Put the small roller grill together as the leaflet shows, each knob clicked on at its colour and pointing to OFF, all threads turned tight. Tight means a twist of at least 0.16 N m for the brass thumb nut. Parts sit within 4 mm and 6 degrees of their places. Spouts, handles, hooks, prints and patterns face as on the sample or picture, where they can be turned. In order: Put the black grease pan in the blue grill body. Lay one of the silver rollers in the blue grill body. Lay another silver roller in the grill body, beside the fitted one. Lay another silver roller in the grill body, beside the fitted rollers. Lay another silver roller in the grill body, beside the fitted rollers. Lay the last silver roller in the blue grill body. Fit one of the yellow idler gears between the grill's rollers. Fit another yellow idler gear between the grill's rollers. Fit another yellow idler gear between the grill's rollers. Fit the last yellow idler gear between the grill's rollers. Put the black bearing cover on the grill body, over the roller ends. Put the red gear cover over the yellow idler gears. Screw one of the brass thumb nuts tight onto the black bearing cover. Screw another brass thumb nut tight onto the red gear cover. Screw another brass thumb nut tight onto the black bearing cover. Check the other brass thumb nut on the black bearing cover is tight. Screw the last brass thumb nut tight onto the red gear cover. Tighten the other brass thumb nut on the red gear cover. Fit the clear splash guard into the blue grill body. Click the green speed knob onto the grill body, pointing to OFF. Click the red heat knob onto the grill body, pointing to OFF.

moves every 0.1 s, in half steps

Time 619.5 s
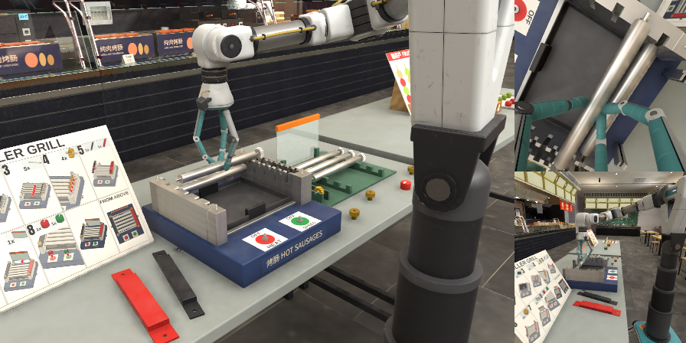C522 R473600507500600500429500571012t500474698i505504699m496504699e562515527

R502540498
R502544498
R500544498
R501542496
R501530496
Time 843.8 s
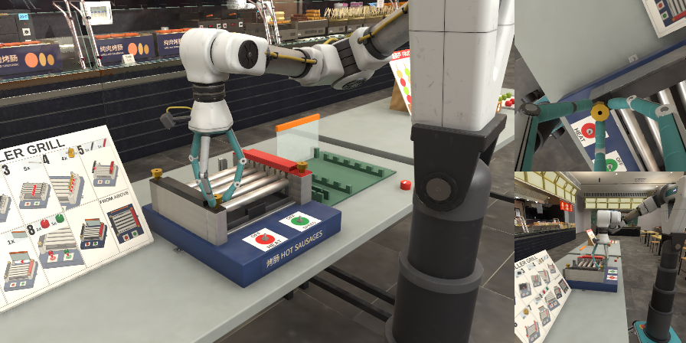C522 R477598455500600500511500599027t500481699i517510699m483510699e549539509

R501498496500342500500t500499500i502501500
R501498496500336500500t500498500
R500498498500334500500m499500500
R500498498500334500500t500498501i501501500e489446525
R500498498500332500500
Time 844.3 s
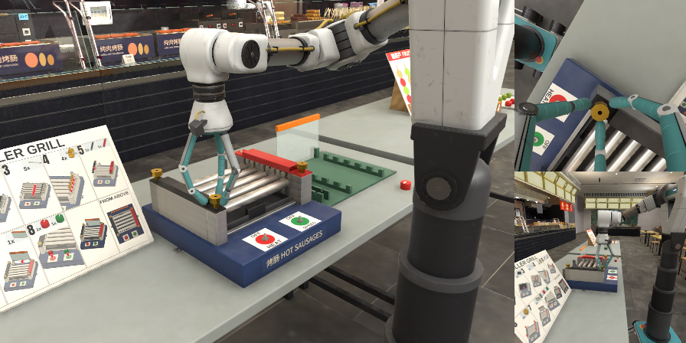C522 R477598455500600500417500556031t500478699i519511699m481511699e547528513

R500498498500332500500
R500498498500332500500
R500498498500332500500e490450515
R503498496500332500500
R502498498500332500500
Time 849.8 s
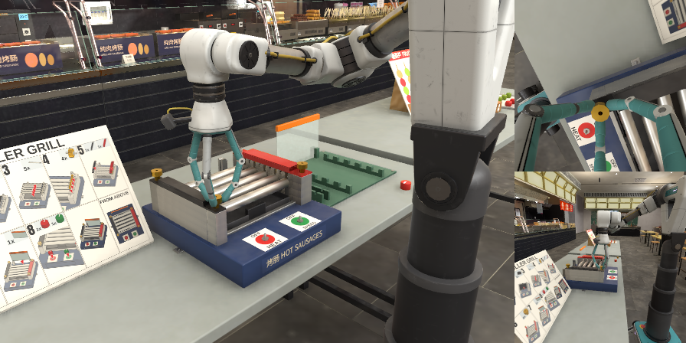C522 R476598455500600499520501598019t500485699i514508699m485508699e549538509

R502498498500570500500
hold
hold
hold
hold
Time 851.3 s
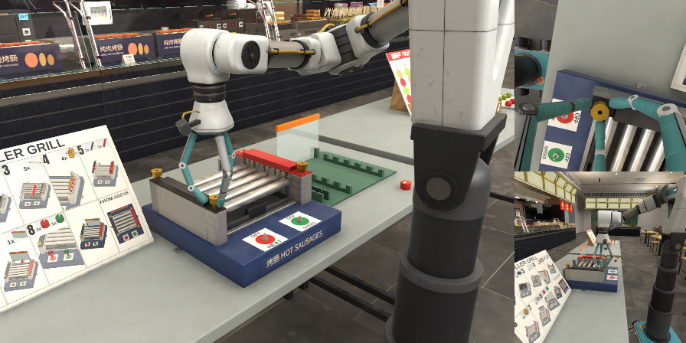C522 R477598455500600500440500580030t500479699i519511699m481511699e548532512

R500498498500332500500t500499501i501501500
R501498496500332500500
R501498496500332500500e487446518
R501498496500332498500
R500496498500332500500
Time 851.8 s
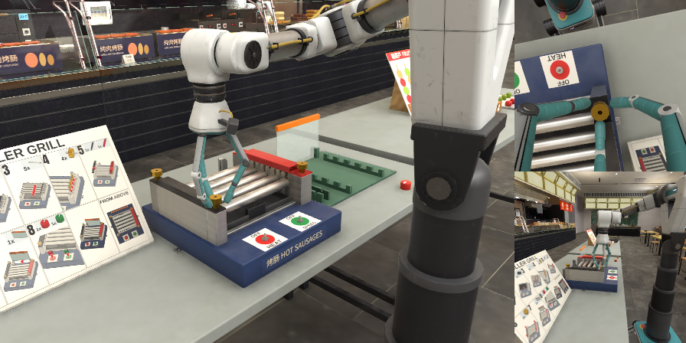C522 R477598455500600500402500481032t500478700i520511699m481511699e545522516

R500498498500332500500
R500498498500332500500
R502498498500332500500e487454508
R501496496500332500500
R501498496500332500500
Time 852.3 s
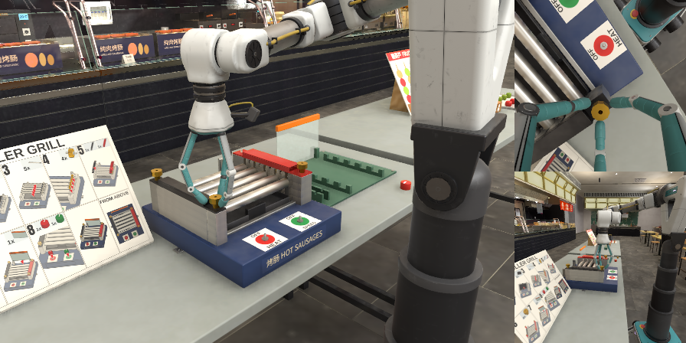C522 R477598455500600500474500403032t500478700i520512699m481511699e543513517

R501498496500334500500
R500498498502334500500e489458505
R500498498502332500500
R500498498500332500500
R500498498500332500500
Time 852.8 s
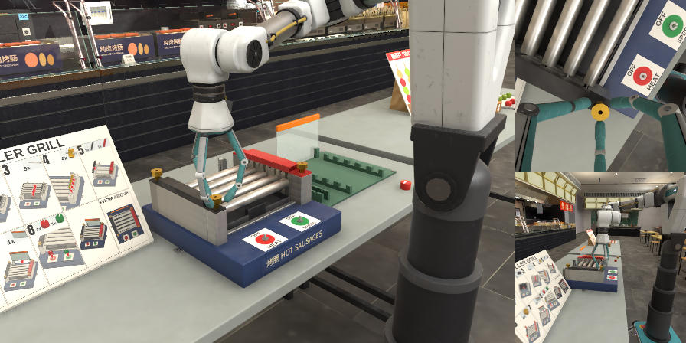C522 R477598455500600500576500435032t500478700i520512699m481511699e540506518

R500498498500332500500e492464501
R500498498500332500500
R501498496500332500500
R501498496500332500500e490460499
R501498496500340500500
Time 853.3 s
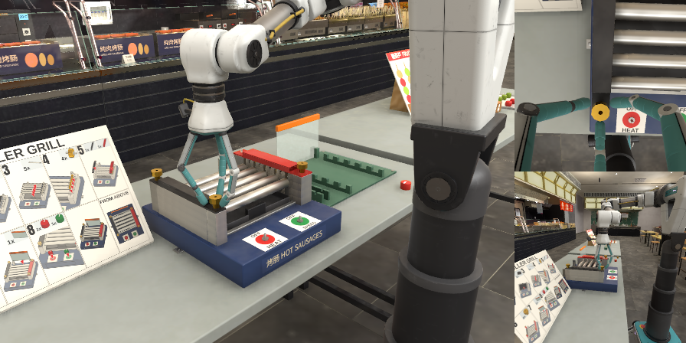C522 R477598455500600500592500540032t500478700i520511699m481511699e538499517

R500498498500382500500
hold
R502498498500470500500
hold
hold
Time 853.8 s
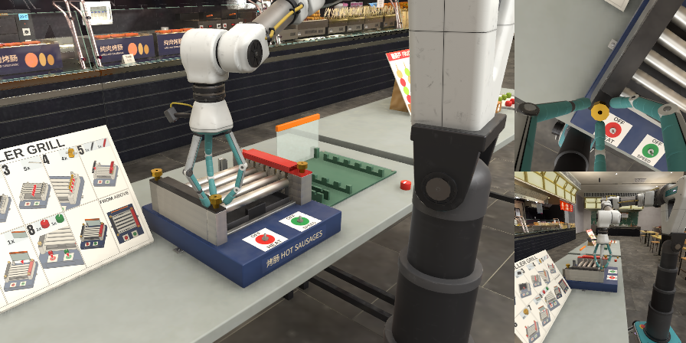C522 R477598455500600500569500573032t500478700i520512699m481511699e537495517

hold
R500498498500502500500t500503500i498499500m502499500
R500498498500506500500t500506500i496498500m504498500
R500498498500514500500m504498500
R501498496500528500500t500501500i496498500m504498500
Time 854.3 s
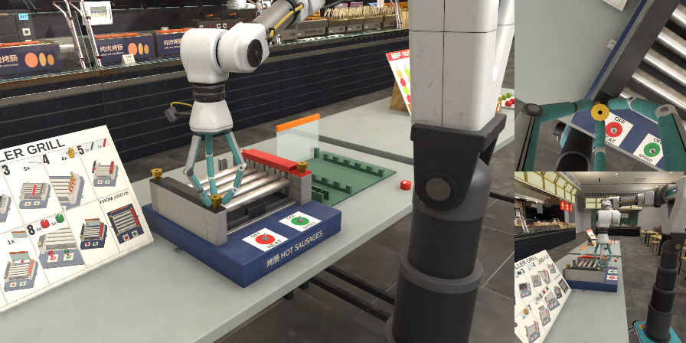C522 R477598455500600500571500570024t500482700i516510699m484509700e537495517

R500498498500568500500i496497500m504498500
R500498498500610500500m504497500
R500498498500642500500t500507498i495497498m505497498
R501500496502658500500t500514496i487494495m513492495
R501500496502664500500t500520493i479490491m521487490e510534501
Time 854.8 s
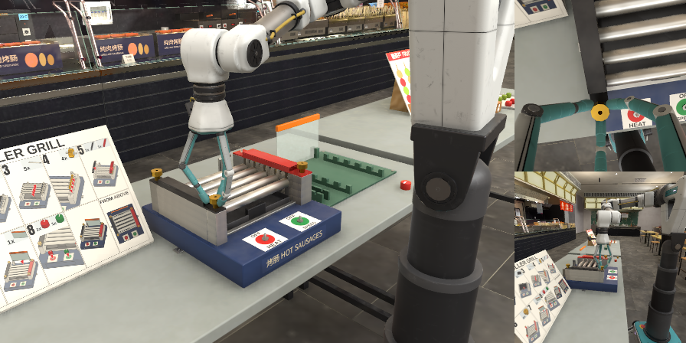C522 R477598455500600500600500500020t500483699i515508699m486509700e539500518

R501498496502666500500i478489491m522485490
R501498496500668500500
R501498496500668500500i478490491
R501498496500668500500m521484490e514534502
R501498496500668500500i477491491
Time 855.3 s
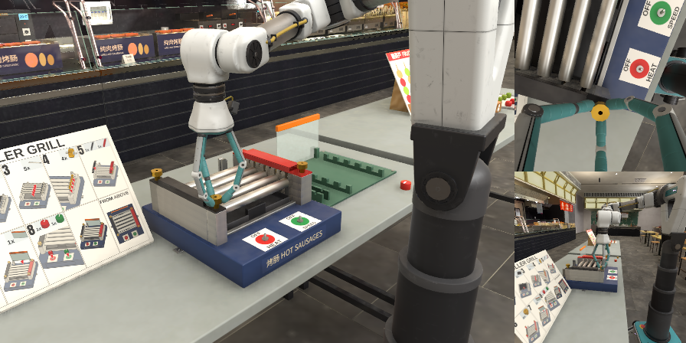C522 R477598455500600500544500410019t500484699i514507699m486509699e541507518

R501498496500668500500
R501498496500668500500
R501498496500668500500
R499498496500668500500e513538496
R498498498500668500500
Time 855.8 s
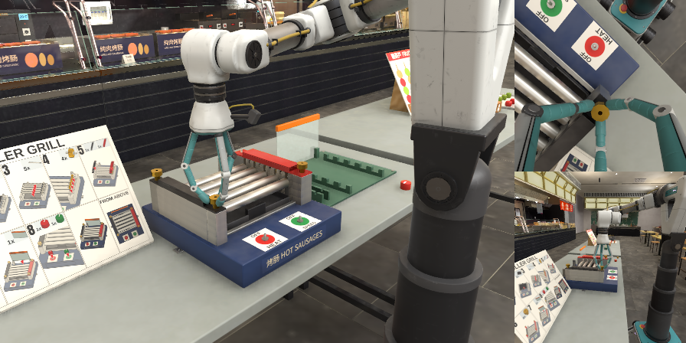C522 R477598455500600500438500422019t500484699i514507699m486509699e543515517

R498498498500668500500
R500498498500668500500
R500498498500668500500
R500498498500668500500i477492491m521484490e516546488
R500498498500668500500
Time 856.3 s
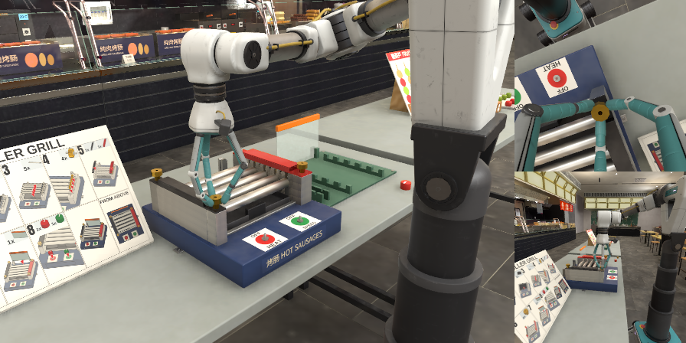C522 R477598455500600500402500522019t500484699i514508699m486509699e546524515

R500498498500668500500
R500498498500668500500e514548484
R500498498500668500500
R500498498500668498500
R502498498500668498500
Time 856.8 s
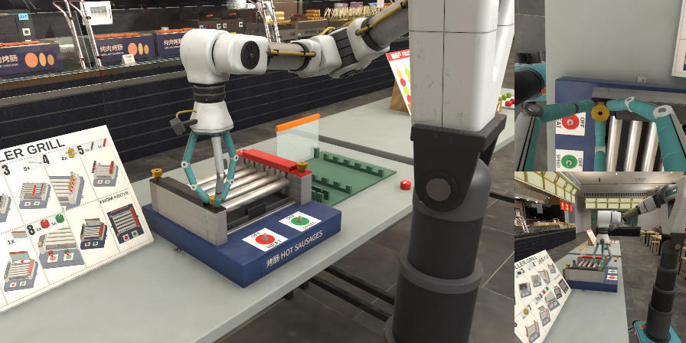C522 R477598455500600499477501597019t500484699i513508699m485508699e548534511

R502498498500660500500e516552472
R502498498502618500500
R502498498502570500500
hold
hold
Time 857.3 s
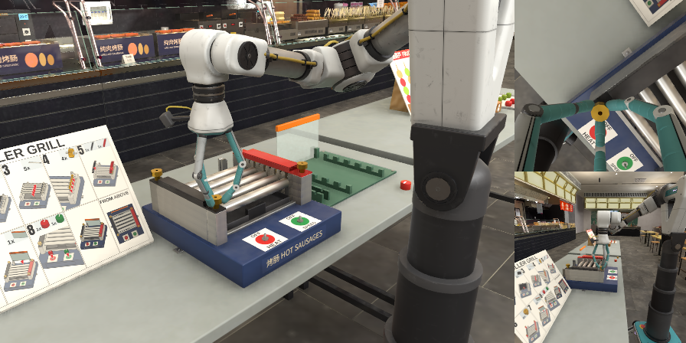C522 R476598455500600500539500592019t500484699i513508699m485508699e550541507

hold
hold
R503498496500496500500t500512496i483494494m517489493
R503498496500492500500t500504499i494498498m506496498
R502498498500484500500t500499500i501500500m499500500
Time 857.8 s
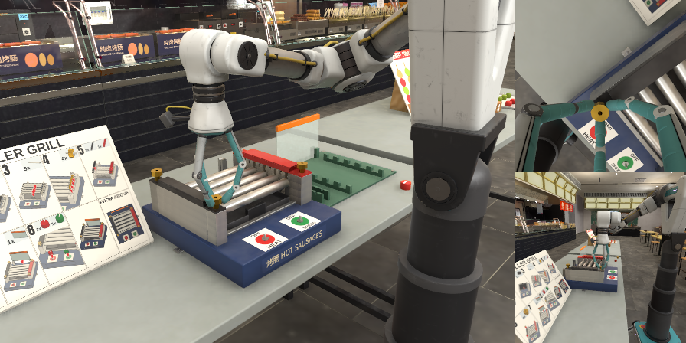C522 R476598455500600500538500592021t500483699i514509699m485509700e550541507

R503498496500470500500t500499500i501501500m499501500
R503498496500432500500t500499500i501501500m498501500
R503498496500392500500t500499500i501501500m498501500e492460525
R500498498500360500500t500497500i503502500m497502500
R500498498500346500500m498501500
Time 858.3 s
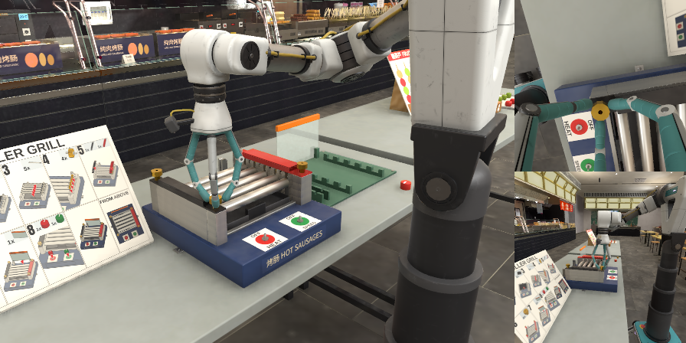C522 R477598455500600500481500598028t500480699i517511699m481510700e549536510

R500498498500340500500i502501500
R500498498500338500500i501500500e489444525
R500498498500336500500t500499500i501500500m499501500
R500498498500336500500
R501498496500336500500
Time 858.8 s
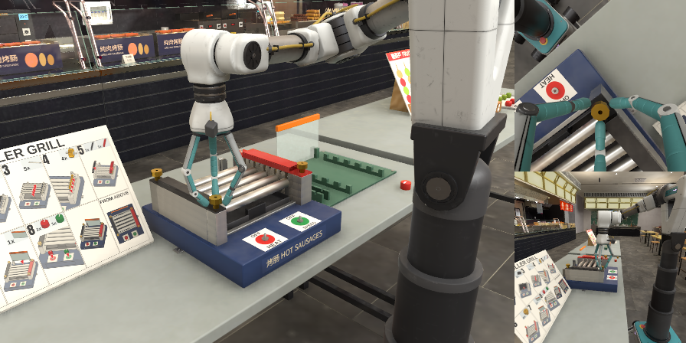C522 R477598455500600500404500529032t500478699i519511699m480511700e546526514

R501498496500336500500i501500500
R500496498500336500500e488450514
R500498498500336498500
R500498498500336498500
R501498496500336500500
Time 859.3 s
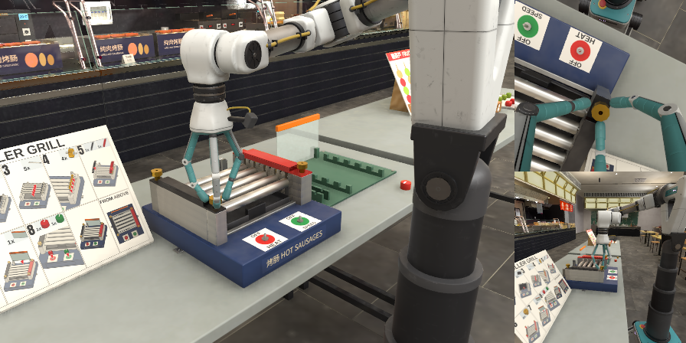C522 R477598455500600500430500428032t500478699i520511699m480511700e543517517

R499498496500336500500e489454509
R500498498500336500500
R500498498500334500500
R500498498500342500500
R500498498500384500500
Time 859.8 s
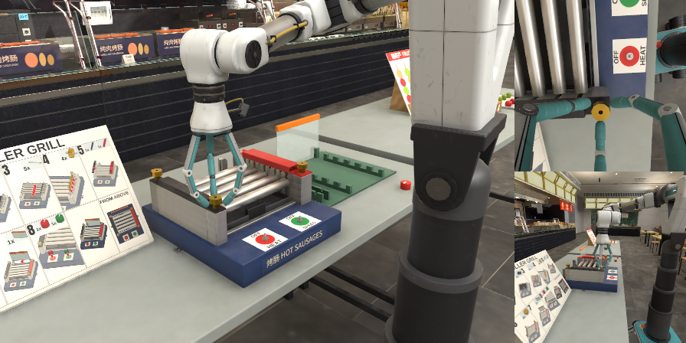C522 R477598455500600500531500405032t500478699i520511699m480511700e541509518

R503498496500432500500
hold
hold
R500498498
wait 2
R500498498500502500500t500502500i498499500m503498500
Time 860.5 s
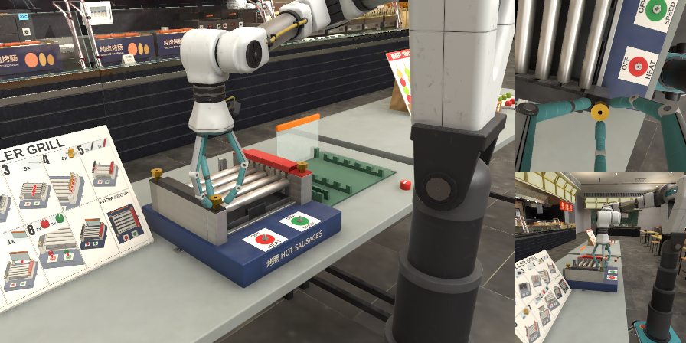C522 R477598455500600500549500413032t500478699i520511699m480511700e541507518

R500498498500506500500t500504500i493496500m504497500
R501498496500514500500t500504500i496498500m504497500
R501498496502528500500t500504500i496498500m505497500
R501498496502566500500t500501500i501500500m505498500
R501498496500608500500t500504499i494497498m506497498e510520501
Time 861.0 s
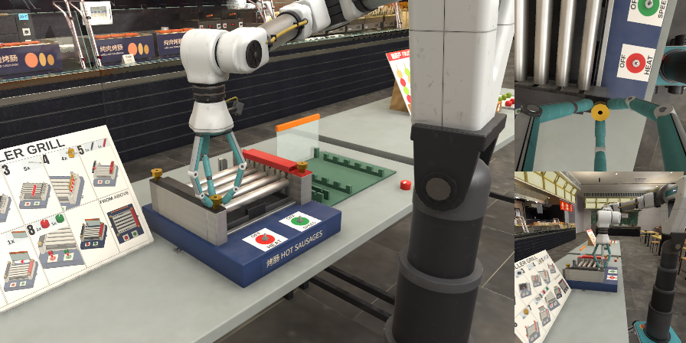C522 R477598455500600500536500407023t500482700i516509700m485509700e541508518

R500498498500640500500t500510496i485492494m513492494
R502500498500654500500t500517494i476488491m520487491
R500498498500660500500t500517494i476488491m521487491
R500498498500664500500i477489491m521486491
R500498498500664500500e513540494
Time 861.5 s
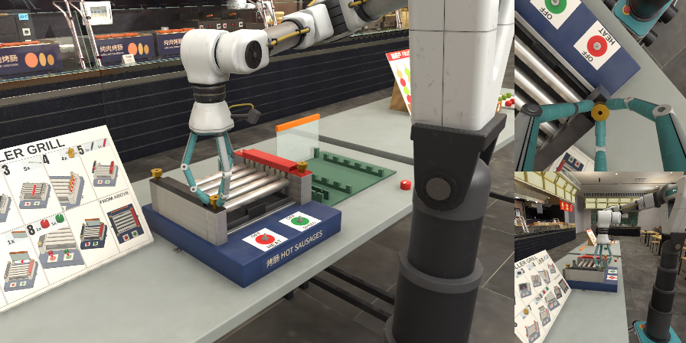C522 R477598455500600500442500418019t500484698i514507699m486508699e543515517

R500498498500664500500
R500498498500664500500i477490491
R500498498500666500500
R500498498500666500500
R500498498500664498500e514544488
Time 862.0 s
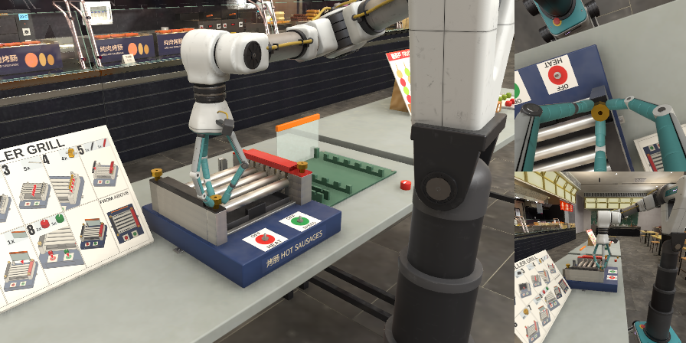C522 R477598455500600499401500515019t500484698i514507699m486508699e546524515

R500498498500664498500
R500498498500664500500
R500498498502664500500
R502498498502666500500e515550478
R502498498500666500500
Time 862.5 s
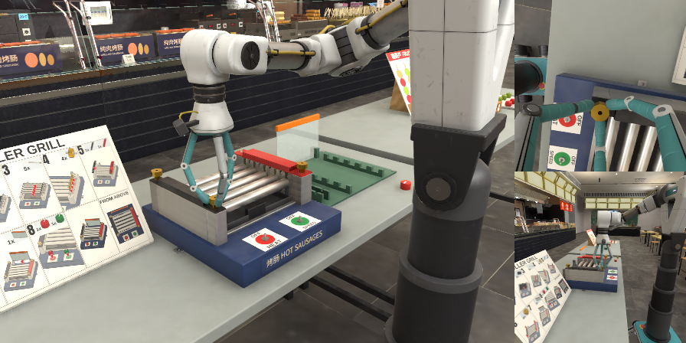C522 R477598455500600500468500595019t500484698i514507699m486508699e548534511

R502498498500658500500i477491491m521486490
R503498496500616500500
hold
hold
hold
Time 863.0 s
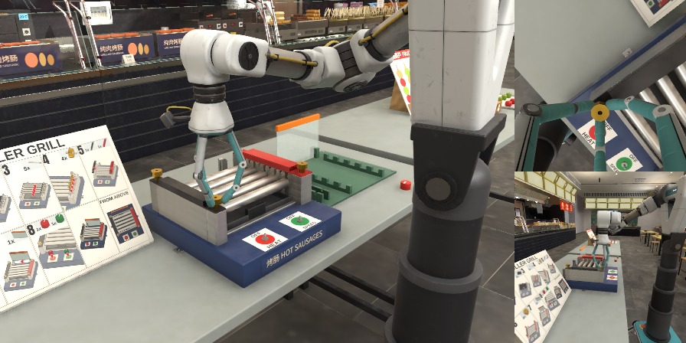C522 R477599455500600500538500592019t500484698i514507699m486508699e550541507

hold
hold
R501498496500498500500t500511496i482494493m516489493
R501498496500492500500t500504499i494498498m505496498
R503498496500480500500t500499500i501500500m499500500
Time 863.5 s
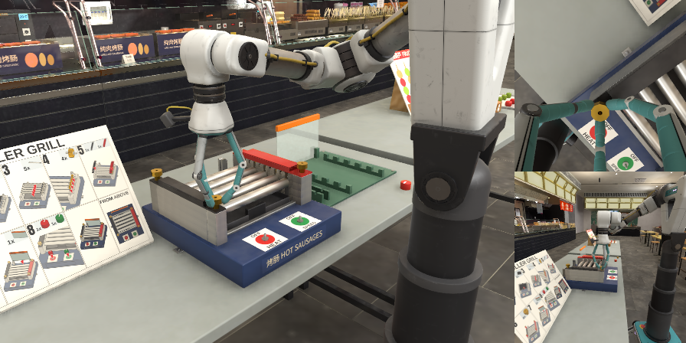C522 R477598455500600500538500593021t500483698i514508699m485508699e550541507

R503498496500462500500t500499500i501500500m499501500
R502498498500424500500t500498500i502500500m499501500e493466521
R500498498500384500500t500498500i502501500m498501500
R500496498500356500500t500498500m498501500
R500498498500342500500
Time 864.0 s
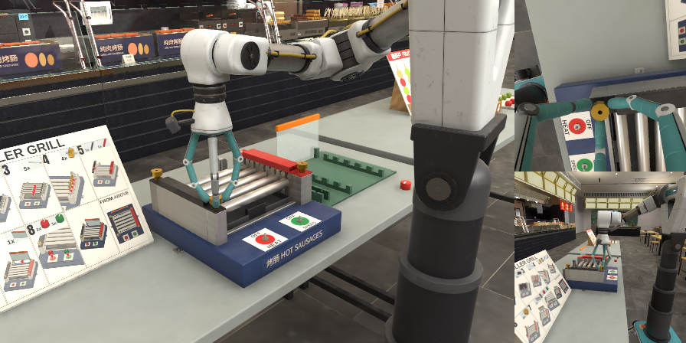C522 R477598455500600500476500597027t500480699i517509699m483510699e549535511

R501498496500336500500i502501500m498501500e488444527
R500498498500334500500t500499500i502501500
R500496498500332500500t500499501i502502500
R500498498500332500500t500499501m499501500
R500498498500332500500e488448516
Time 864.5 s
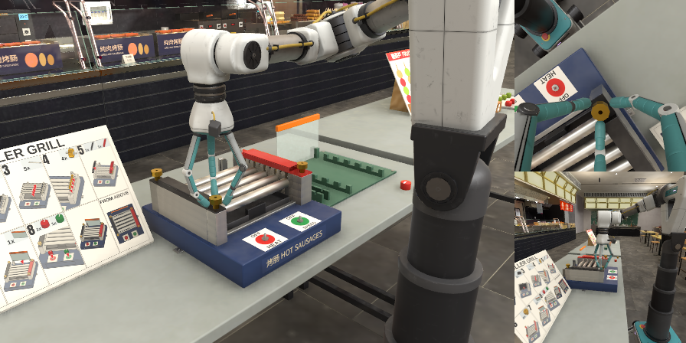C522 R477598455500600500402500522032t500478700i520511699m481511699e546525515

R500498498500332500500t500499500
R500498498500332500500
R500498498500340500500
R501498496500382500500
R501498496
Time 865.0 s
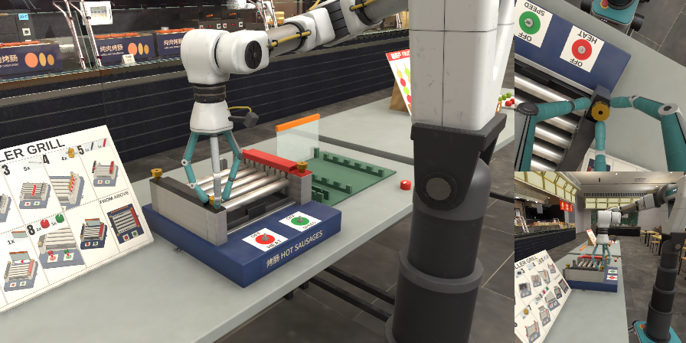C522 R477598455500600500429500430032t500477700i520511699m481511699e544517517

hold
hold
hold
hold
R500500498t500503500i498499500m502499500
Rt500505500i493496500m504498500
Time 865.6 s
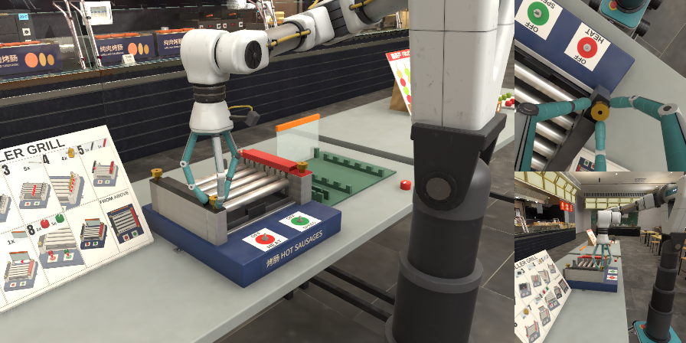C522 R477598455500600500435500424030t500479699i519511699m481511699e543516517

R500500498500512500500t500505500i492495500
R500500498500530500500t500505500i496498500m504498500
R500500498502560500500t500505500i501500500m504497500e504512499
R500500498502582500500t500505498i493497497m505496498
R501500496500588500500t500514495i479488492m518489493
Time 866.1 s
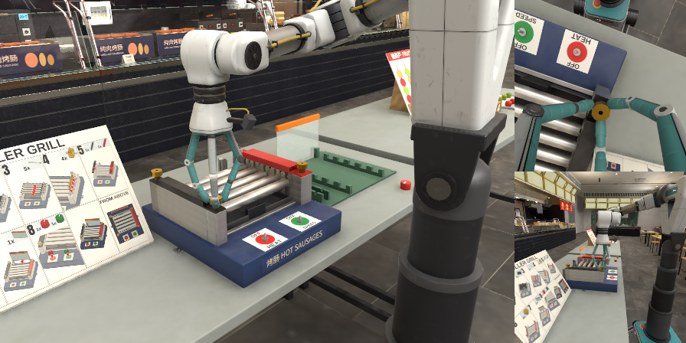C522 R477599455500600500415500448022t500484699i515508699m485509699e544518517

R501498496500582500500t500520492i470484487m525484488
R500498498500572500500i472485488m525485489
R500498498500568500500
R500498498500566500500m525487489
R500498498500566500500e508514499
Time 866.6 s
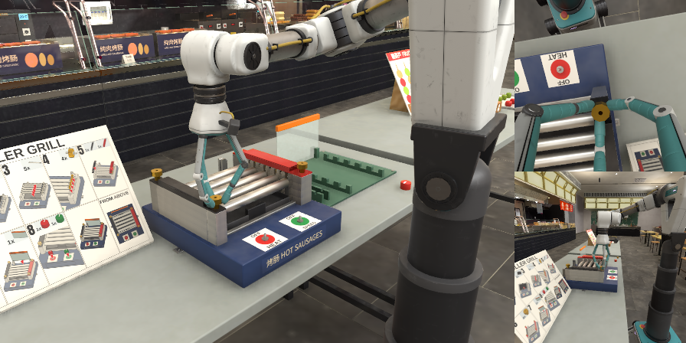C522 R477599455500600500400500494019t500485699i514508699m485508699e545522516

R501498496500564500500
R499498496500564500500
R501498496500564500500
R501498496500564500500
R501498496500564500500t500522492i470483486m529486487
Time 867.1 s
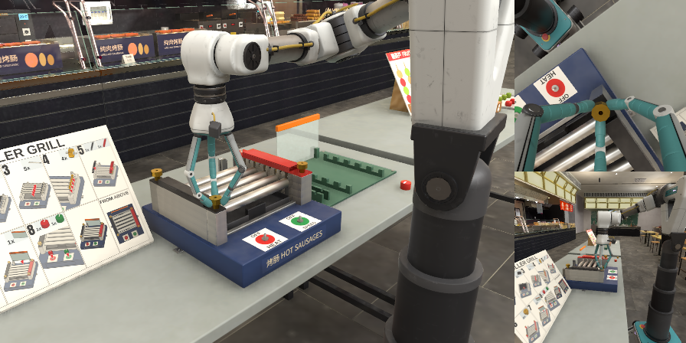C522 R477599455500600499407500537019t500485699i514508699m486509699e546525515

R498498498500564500500t500519493i473484488m525487489
R498498498500566500500i473485488
R499498496500566500500t500522492i468484486m527484488e505514495
R499498496502566500500t500525490i464483483m530482485
R499498496502564500500t500528489i461482481m533480483
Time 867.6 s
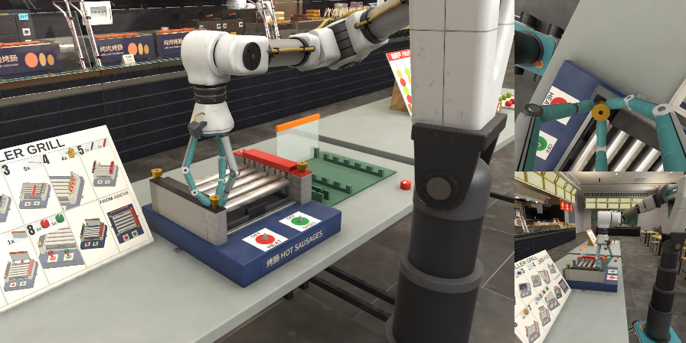C522 R477599455500600500431500573019t500485699i515506699m488510698e547529513

R499498496500564500500
R498498498500564500500t500527489i461483481m532479483
R496498497500566500500m531478483
R496498497500564500500
R496496497500554500500i459486481m529477484
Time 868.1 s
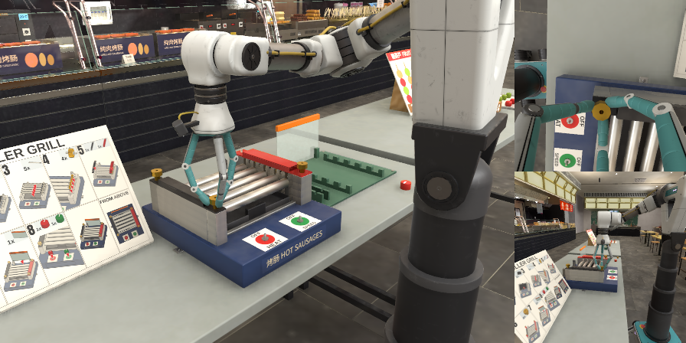C522 R477599455500600499467501594019t500485698i517505699m490511698e548533512

R496496497500540500500
R496496497502530500500t501527489i457488481m527475484
R496498497502526500500t501527489i457489481m526473484
R498498498502524500500t501527489i457490481m527471483
R500498500500524500500
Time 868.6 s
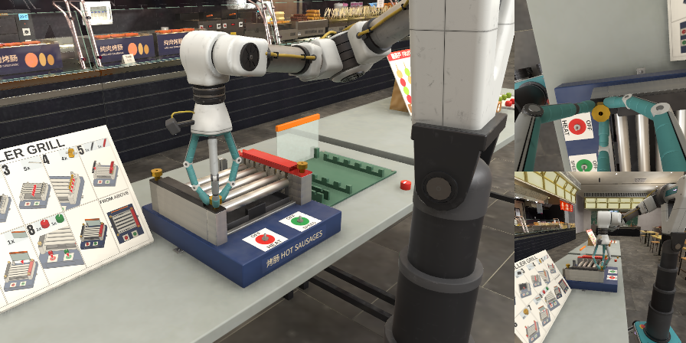C522 R477599455500600500487500599018t500486698i515503699m489513698e549536510

R500498500500534500500t501526489i457492481m527469482e506506501
R500498500500546500500t501526489i457494481
R500498498500546500500t501526489i456496481m526467482
R500496498500538500500t501526489i456497481m525466482
R500498498500496500500t501526490i455498481m524464482
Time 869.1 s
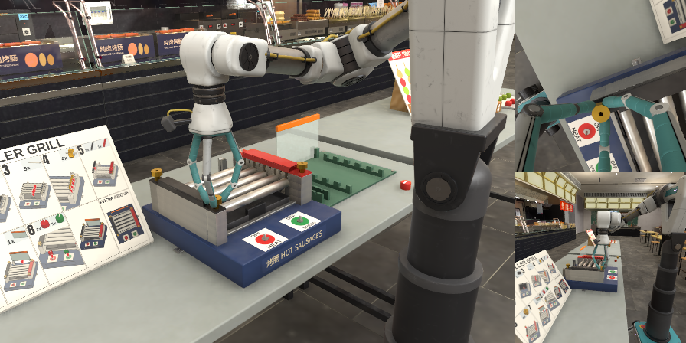C522 R477599455500600499512501599017t500486698i515502698m490514698e549538509

Rt501526490i455499481m523463482
Rt501526490i455500481m523462482
Rt501526490i454500481
Rt501525490m524461481
Rt501521492i462497484m522470485
Rt500508497i486498496m509489496
